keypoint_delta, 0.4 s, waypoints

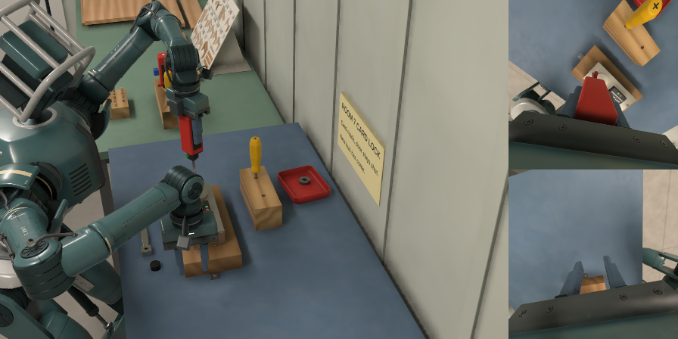R -152 939 1052, 1 100 0, -97 1 -24, 38. L -178 846 1433, 1 100 1, 69 0 -72, 42. Base. Camera 1932, -1 55 83, 100 2 0

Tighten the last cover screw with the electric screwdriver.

R500500500 L499481500496499507506500489 B500500500
